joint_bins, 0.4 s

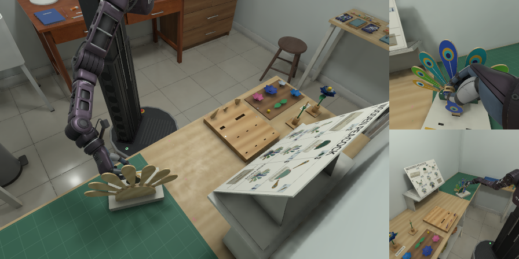R joints -27 40 67 55 91 -46 -3, 204 -694 114, 73 18 -66, 24 -97 0, 8, tips 14 25 105, 22 44 105, 6 47 105, -8 36 47, -18 35 43. Torso joints 791. Base. Camera 415 -1030 791, -2 63 -78, 99 13 8

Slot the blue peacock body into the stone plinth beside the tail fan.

132 129 127 121 130 128 121 0 128 128 128 128 128 128 128 128 128 128 128 128 128 128 128 128 128 128 128
